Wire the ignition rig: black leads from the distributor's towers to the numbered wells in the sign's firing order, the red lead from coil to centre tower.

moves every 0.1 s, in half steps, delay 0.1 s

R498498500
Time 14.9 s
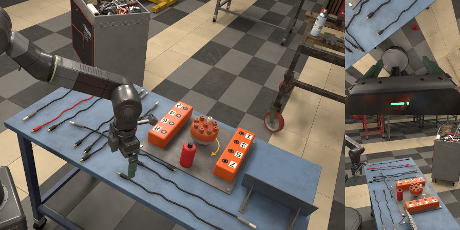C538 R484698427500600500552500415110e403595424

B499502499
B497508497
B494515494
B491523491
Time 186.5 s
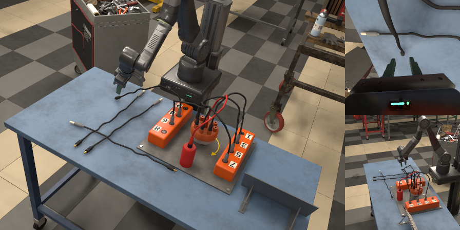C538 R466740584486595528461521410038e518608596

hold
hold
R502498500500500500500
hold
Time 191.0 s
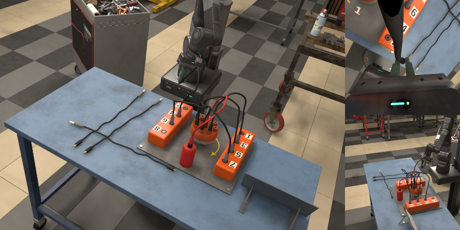C538 R540712577475596487405473484014e556590647

R602490459475520495500
R603490457473522493500
R601488453471524492500
R596490442469528490500
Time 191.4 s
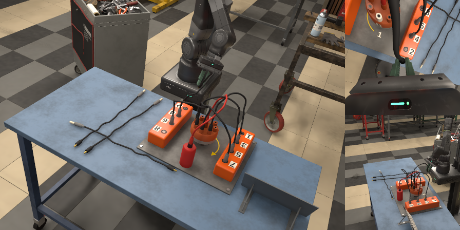C538 R562710569474593473403475506014e555590645

R588492431466530488500
R576498414466532488500
R562506402468534486500
R545518394472530487500
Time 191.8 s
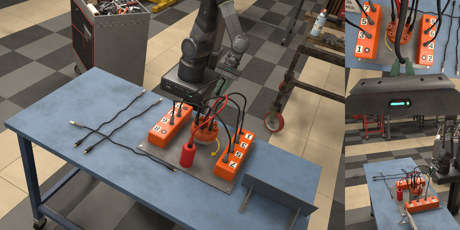C538 R580709553473586458407487534014e564591634

R525526394476522489500
R496530406485514492500
R474530423
R464524434
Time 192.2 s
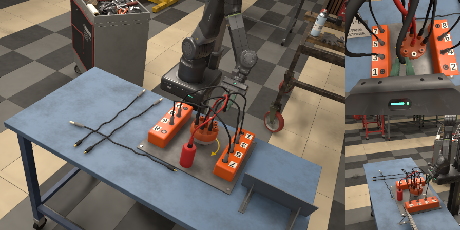C538 R583714532472582450413500549014e575595615

R464516440
R468510450
R473506459
R481502478
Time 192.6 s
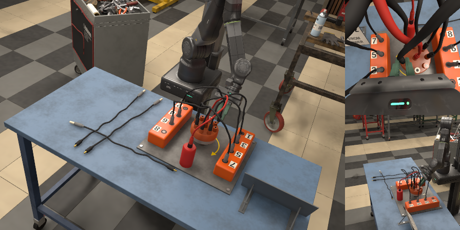C538 R576718520472582450413500549014e575599604

R493500495
hold
hold
hold
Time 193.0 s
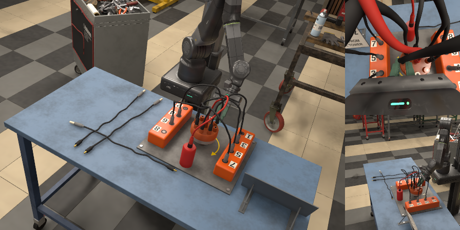C538 R575718518472582450413500549014e575600602

hold
R496500500
hold
R496500502
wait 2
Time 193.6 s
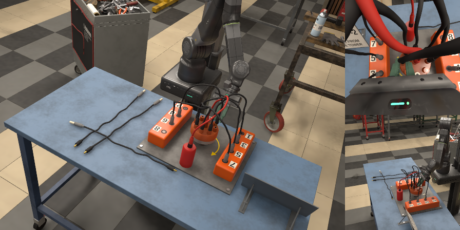C538 R575718518472582450413500549014e575600602

hold
R498504500500500496500
R500508500499500494500
R498512500
R498514500
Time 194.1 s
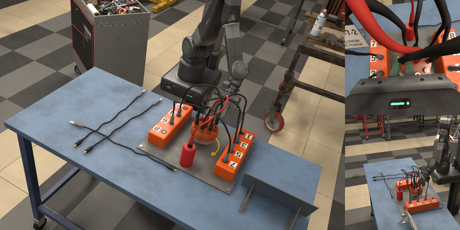C538 R575719517474582450413502549014e574600601

R498512500
R498510502
R498506502
hold
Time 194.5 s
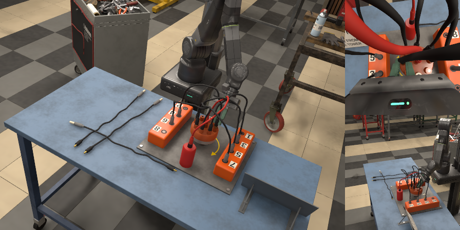C538 R575722517474582450413502549014e575601599

hold
R498510500
R498516500
R498520500
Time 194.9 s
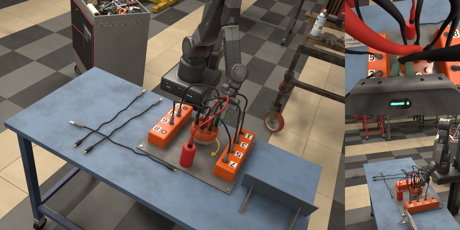C538 R575723518474582449413502549014e575601598

R498520500
R498524500
R498526500
hold
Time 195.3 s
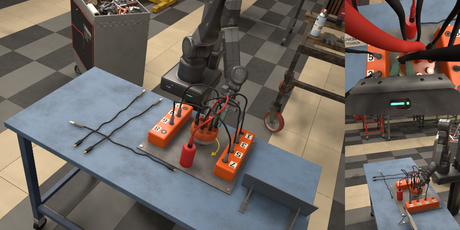C538 R575724518473581449413502549014e575602596

hold
R498512500
R498504500504500498511
R498502500
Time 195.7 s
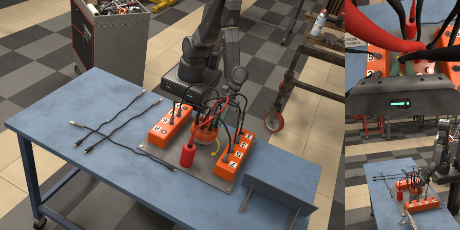C538 R575724518473582449413502549014e575602596

hold
hold
hold
hold
R503478512
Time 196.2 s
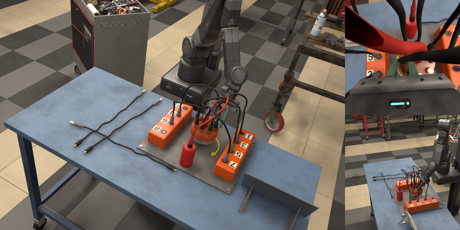C538 R575725517474582450413502549025e575602596

R511458523
R514448533
R512446535500502500504
R505448540499506494500
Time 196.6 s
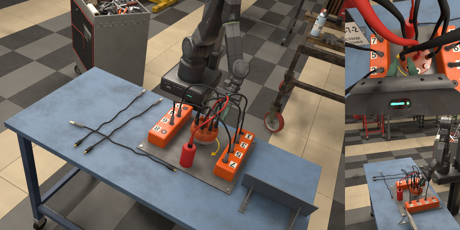C538 R577717521474582450413502549025e575598605

R495452545500510486517
R482456553501516476500
R469458560502522468521
R449462561499530460500
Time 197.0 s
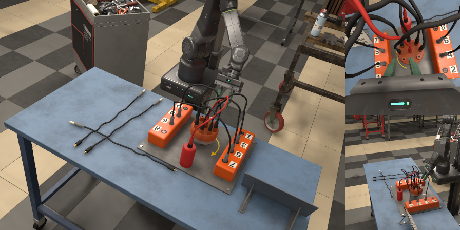C538 R576707531479585451417511555042e568593621

R431468559499536456500
R418472552495538456500
R415476543491540457500
R413482533489542461500
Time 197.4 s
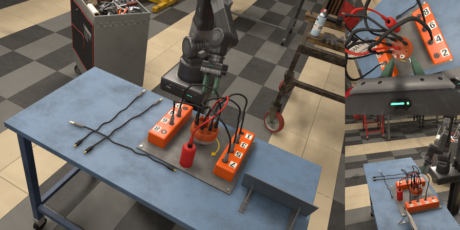C538 R562699544496588453441536573046e557590642

R414490521490542465500
R416498506490542467500
R417504494492542469500
R415510484492542471500
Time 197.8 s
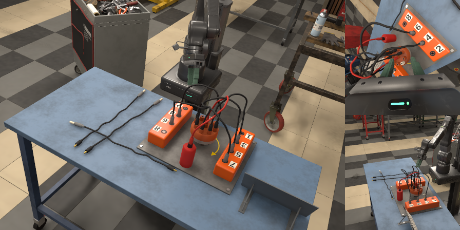C538 R544697548505584445479554581046e557590651

R413514479493542473500
R408516473491540473500
R403518468489540473500
R402518458486542471500
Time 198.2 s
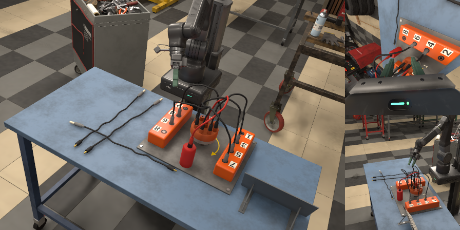C538 R525699544505579438517560578046e556590640

R403520452482542470500
R407520447478542468500
R410520443476544469500
R412520436476544471500
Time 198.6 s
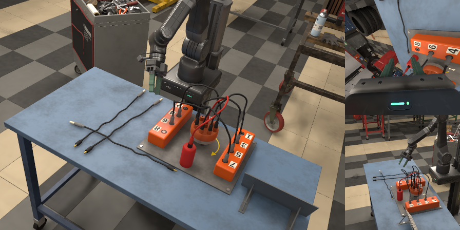C538 R504704533501569428554560559046e544593623

R413520434476544471500
R417524434474544469500
R419528435474544469500
R423532435474544469500
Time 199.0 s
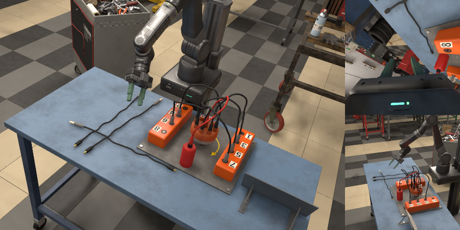C538 R484709518490556418582552525046e528600608

R425538435476544469500
R424546441478544468500
R425554449478542468500
R424562459480542470500
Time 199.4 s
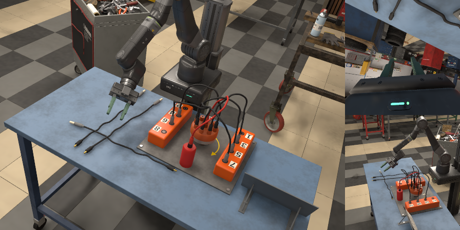C538 R466718504474546415594531488046e512611596

R425568467482542472500
R437572476485536476500
R450572486488528481500
R469562494492520487500
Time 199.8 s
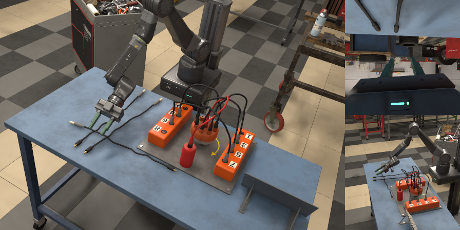C538 R449733497458543420590507456046e499627585

R486548500495512495500
R496524500498504498500
hold
hold
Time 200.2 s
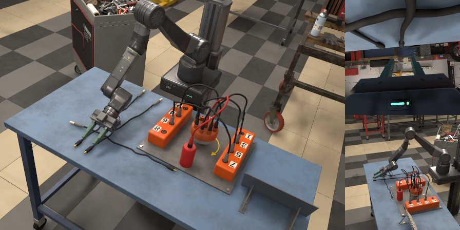C538 R444744496452543423585500447046e493637581

hold
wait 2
R504498500
R506498499
hold
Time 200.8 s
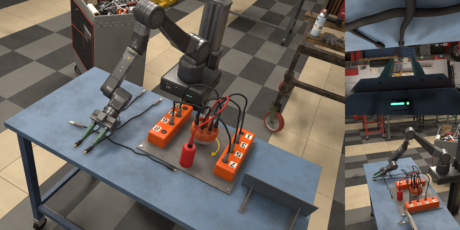C538 R444744496453543423585500448046e493636581

hold
hold
R502516500505506495491
R502534498513510492482
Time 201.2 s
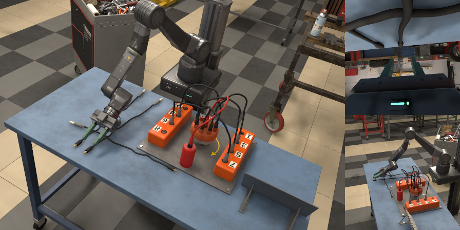C538 R445744496452543423585500447046e493636580

R502542498513508492500
R502536500507504495493
R502520502504502498500
R504504501502502500496
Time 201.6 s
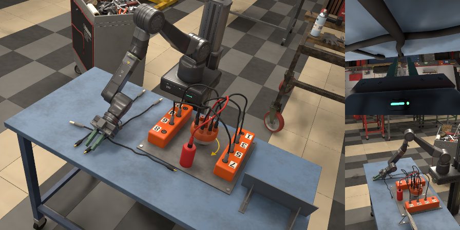C538 R445753495451551430582500443025e493640577

R506498497
R509500495
R513500492
R517500490
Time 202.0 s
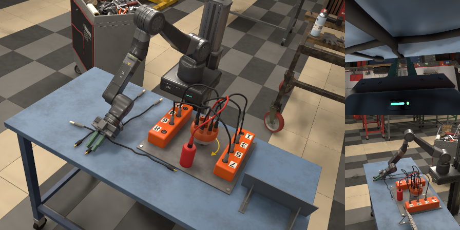C538 R446753494451552430582500442021e493641576

R513502492
R508504497
R504506501
R502506502500500500479
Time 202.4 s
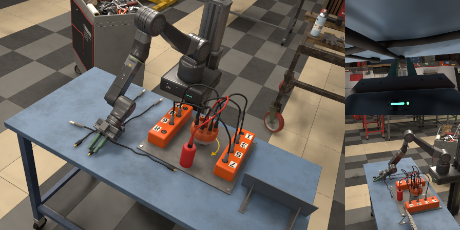C538 R448754493450552430582500442021e494642575

R502504502
hold
hold
hold
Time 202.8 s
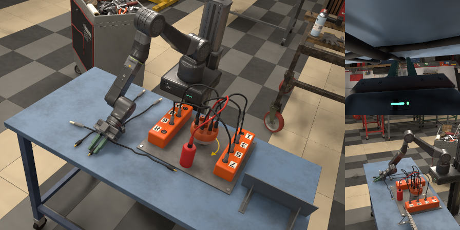C538 R448755493450552430582500442021e494642574

hold
hold
hold
hold
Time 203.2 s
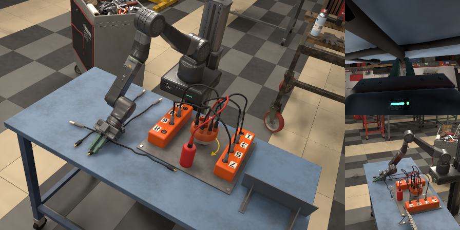C538 R448755493451552430582500442014e494642574

hold
hold
hold
R500498502
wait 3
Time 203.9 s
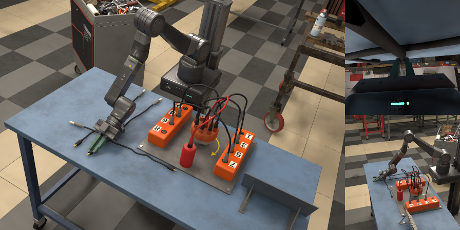C538 R448755493451552430582500442014e494642575

R500472500
R502442500498498500500
R504414503499492506500
R505398507498484514500
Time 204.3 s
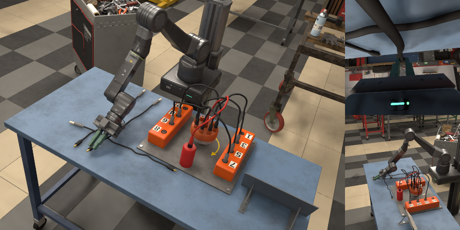C538 R448747493451551429582500443013e495638577

R509390511495470525500
R514392516496460531500
R517402526500456530500
R522408534503452528500
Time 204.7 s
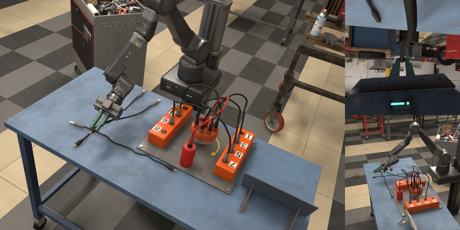C538 R450724496461540417592516464013e501624587

R524418545509452527500
R523426556515452524500
R529432557519450524500
R535434554523446523500
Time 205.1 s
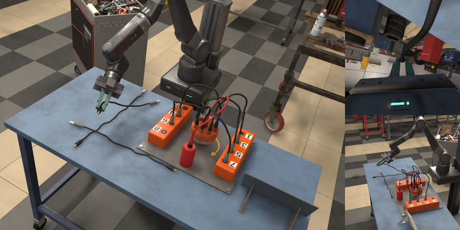C538 R455706506485542410593536501013e509611599

R541436551527444523500
R544438549529444523500
R549438550531442522500
R549438552535442520500
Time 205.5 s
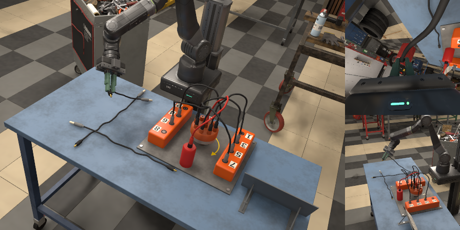C538 R463693518512559420576546546013e518603608

R547436555536444518500
R547432557538448517500
R550428560542452517500
R556426562542456517500
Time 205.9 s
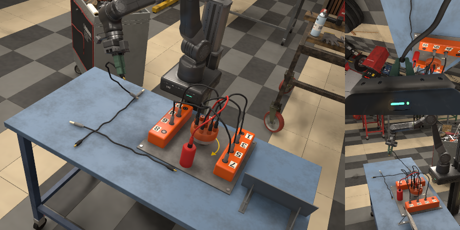C538 R473678530529581449544536582014e526599612

R569430554541462519500
R584436546537470522500
R601450532529478525500
R609466519519482526500
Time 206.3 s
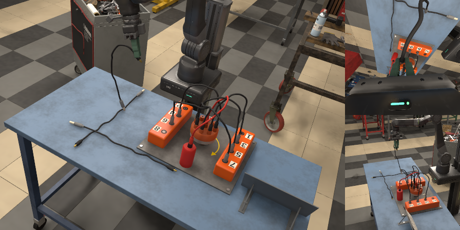C538 R488664542524595481518515597014e537595617

R614486508509486523500
R615502502498488520500
R615516500490490517500
R613524502486490516500
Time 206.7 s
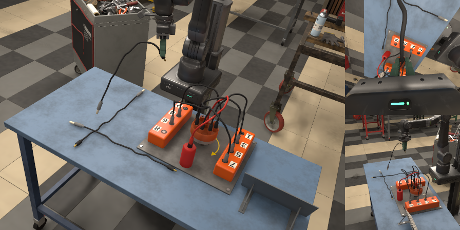C538 R513662543508599487506513599014e551591629

R610530507483488512500
R608536511483484510500
R605542515483482512500
R603548517485480512500
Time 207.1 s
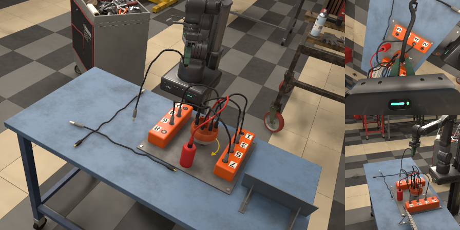C538 R537670545500597476494524597014e557590645

R601552518487474512500
R596556514492470515500
R594562509497466521500
R591566501501464526500
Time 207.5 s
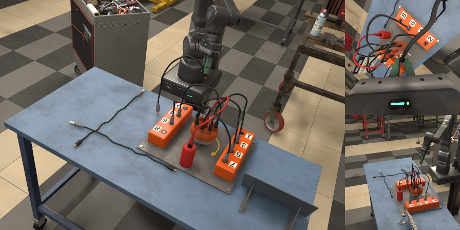C538 R559681549494594467471530591014e554591653

R588568495502460532500
R585568489502456536500
R577570484503454538500
R562576478502454536500
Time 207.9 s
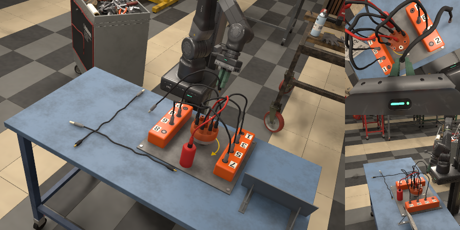C538 R578696547481591464438517577014e558590640

R536580463502460532500
R508580451501468526500
R478562438502482514500
R458540435
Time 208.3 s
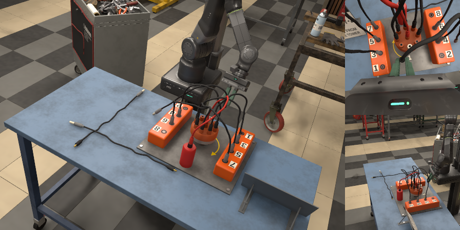C538 R585713539472587459418500557014e574594620

R455522443
R464510456
R479502476
R491498493500500502500
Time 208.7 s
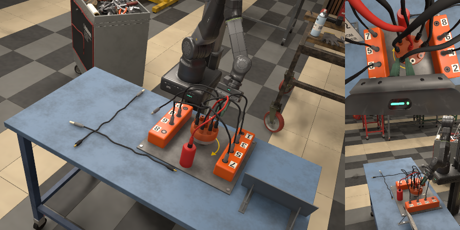C538 R577717527472587459417500556014e575597608

hold
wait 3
R496500502
hold
hold
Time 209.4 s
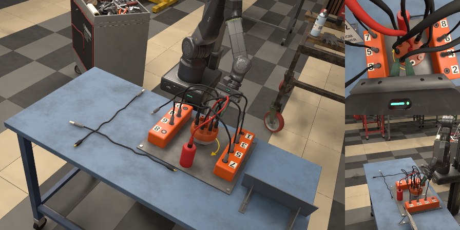C538 R577717527471587459417499556014e575598607

hold
R498504500
R498508500
R498510500502500498500
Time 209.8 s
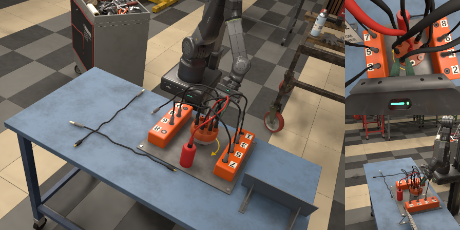C538 R576718527471587459418499557014e575598607

R498512502
R498512502
R498512502
hold
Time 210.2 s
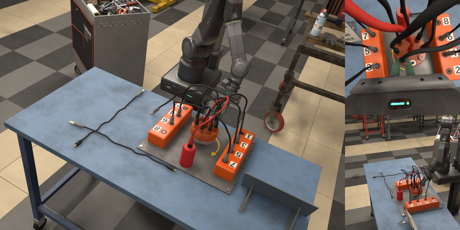C538 R576721527472587460417500556014e576599605

hold
hold
R498510500
R498518500
R498522500
